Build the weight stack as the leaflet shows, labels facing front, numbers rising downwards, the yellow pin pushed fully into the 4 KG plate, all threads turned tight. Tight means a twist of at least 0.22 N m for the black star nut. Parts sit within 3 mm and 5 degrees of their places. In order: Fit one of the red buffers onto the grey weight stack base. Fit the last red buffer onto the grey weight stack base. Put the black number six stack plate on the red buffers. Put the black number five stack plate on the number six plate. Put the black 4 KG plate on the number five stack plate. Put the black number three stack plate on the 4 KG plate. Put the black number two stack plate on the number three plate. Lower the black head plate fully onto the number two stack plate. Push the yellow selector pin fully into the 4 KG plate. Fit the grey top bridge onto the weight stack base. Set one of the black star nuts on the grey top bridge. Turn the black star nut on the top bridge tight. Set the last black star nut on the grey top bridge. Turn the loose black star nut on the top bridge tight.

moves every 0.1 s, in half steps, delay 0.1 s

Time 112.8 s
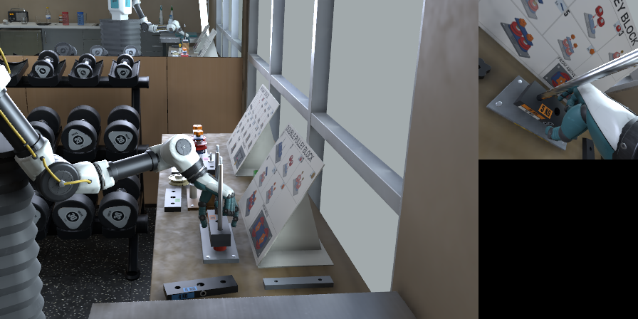C517 R491647591502598483599499511041t516508624i515585625m507544574r490540566l479539559e395607559

R462442495
R432444493
R404450490
R402466478500494504500t500496500i500504500
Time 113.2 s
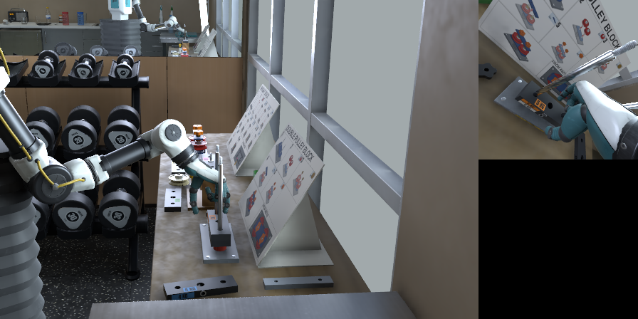C517 R483637590503598483599499511041t515508624i515585625m507544574r490540566l479539560e391608560

R427488461498482510500
R459504447498470514500
R483510444496462514500
R493508450496458512500
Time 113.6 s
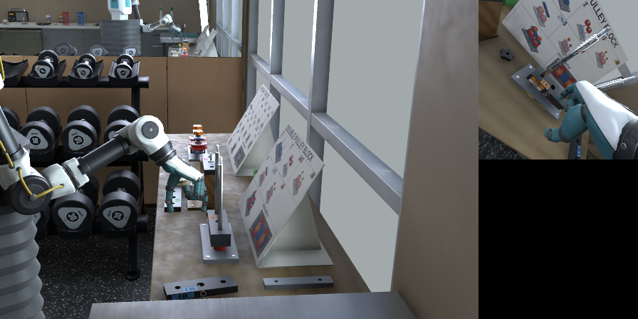C517 R470635583499598482597505524046t515505624i515589625m507544574r490540566l479539560e381613554

R497502456496458510500
R497498462496458508500
R495494466496458506500
R495492470496456506500
